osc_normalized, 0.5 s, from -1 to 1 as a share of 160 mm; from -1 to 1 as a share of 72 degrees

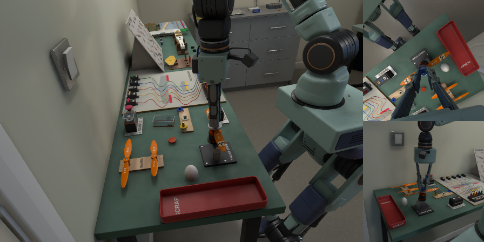R 386 47 141, -1 0 -100, 46 89 -1, 20. Camera 567 540 494, -15 -81 -57, -97 23 -8

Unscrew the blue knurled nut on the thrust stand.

[0.000, 0.000, 0.000, 0.000, 0.000, 0.002, 0.50]
